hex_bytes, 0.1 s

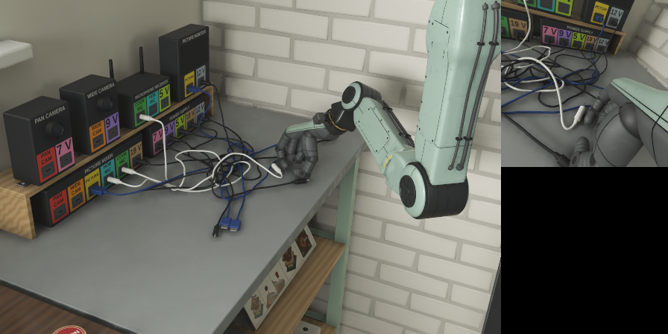R 113 703 1330, -26 95 -18, -55 1 83, 13, tips 22 33 129, 23 78 130, 8 52 89, -14 48 80. Base. Camera 707, 1 46 89, 100 -2 0

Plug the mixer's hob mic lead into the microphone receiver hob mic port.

8158007B8800800800E2F800800800800800800800800800800800800800800800
